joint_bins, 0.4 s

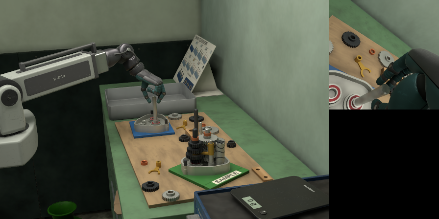R joints -29 96 35 -26 -69 44, 610 231 149, -1 -3 -100, 98 -21 0, 23, tips 15 29 121, 24 68 123, 6 66 122, -8 29 68, -17 31 59. Torso joints 680. Base. Camera 305 -1556 695, 18 93 -31, 98 -20 -4

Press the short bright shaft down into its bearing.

128 129 128 128 127 128 83 128 128 128 128 127 128 128 128 128 128 129 130 128 128 131 128 128 128 128
